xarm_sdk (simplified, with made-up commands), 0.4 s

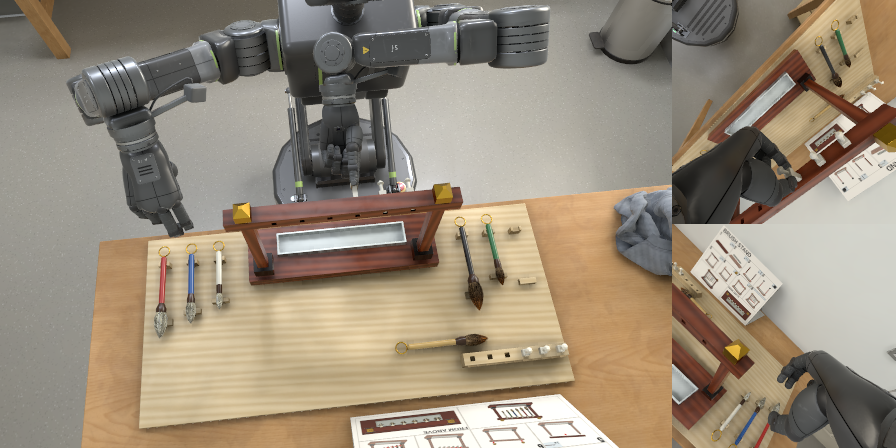R 521 -332 324, -1 0 -100, 99 17 -1, 40, tips 15 19 124, 24 75 125, 6 74 125, -10 40 66, -21 39 59. L 479 -38 284, 100 -5 -4, 4 -4 100, 2, tips 17 -34 125, 17 -56 126, 7 -45 63, -10 -43 56, -21 -40 53. Base. Camera 919 -103 1090, -41 3 -91, 11 99 -2
right.set_servo_cartesian([521.4, -331.8, 323.8, -179.7, 0.0, 99.9])
right.set_gripper_position(356)
right.move_thumb(14.7, 19.1, 124.2)
right.move_index(24.0, 74.6, 125.4)
right.move_middle(6.5, 73.9, 125.0)
right.move_ring(-10.0, 40.3, 66.0)
right.move_little(-21.0, 38.7, 59.4)
left.set_servo_cartesian([479.0, -38.2, 284.2, 92.6, -2.2, 86.8])
left.set_gripper_position(16)
left.move_thumb(16.8, -33.7, 124.6)
left.move_index(16.9, -56.3, 126.2)
left.move_middle(6.5, -44.7, 62.9)
left.move_ring(-10.2, -43.3, 56.3)
left.move_little(-21.1, -39.5, 52.5)
base.move(0.0, 0.0, 0.0)

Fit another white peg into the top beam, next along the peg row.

right.set_servo_cartesian([521.5, -332.0, 323.7, -179.7, 0.0, 99.9])
right.move_thumb(14.8, 19.0, 124.2)
right.move_index(23.9, 73.9, 125.3)
right.move_ring(-10.0, 40.3, 65.7)
right.move_little(-21.5, 39.3, 59.0)
left.set_servo_cartesian([490.5, -38.2, 283.7, 92.6, -2.2, 86.7])
left.set_gripper_position(0)
left.move_thumb(18.9, -47.9, 120.4)
left.move_index(18.1, -41.7, 120.7)
left.move_middle(6.5, -44.2, 63.1)
left.move_ring(-10.6, -42.8, 55.6)
left.move_little(-20.5, -39.6, 52.8)
